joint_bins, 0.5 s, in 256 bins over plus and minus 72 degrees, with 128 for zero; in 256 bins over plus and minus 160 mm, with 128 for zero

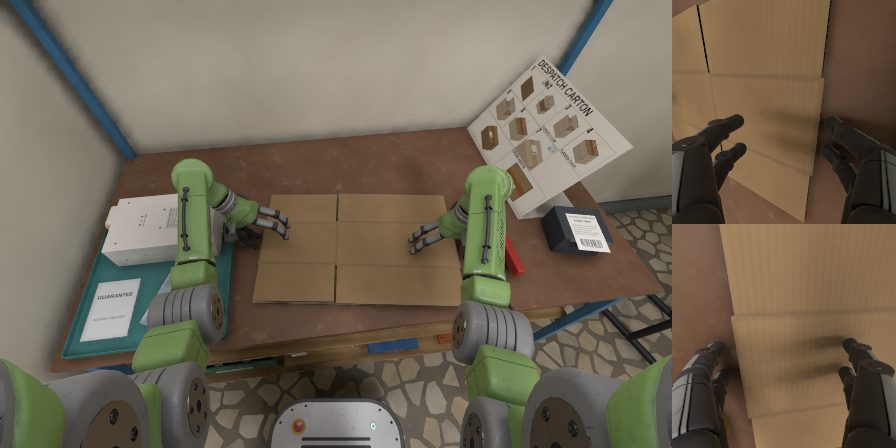R joints 15 2 49 49 53 -127 -56, 534 -281 26, 0 14 -99, 3 99 14, 126, tips 18 -74 146, 18 74 147, -18 74 147, -18 -74 147. L joints 13 16 31 52 79 -132 -50, 563 180 41, -2 -50 -86, 2 86 -50, 89, tips 19 52 146, 18 -53 146, -18 -53 147, -18 53 147. Torso joints 678. Base. Head 0 55. Camera 106 0 754, 57 0 -82, 0 -100 0

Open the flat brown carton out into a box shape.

124 128 128 128 127 130 130 255 128 128 128 128 128 128 128 128 128 128 128 128 126 128 127 129 126 131 127 181 128 128 128 128 128 128 128 128 128 128 128 128 128 128 128 128 128 128
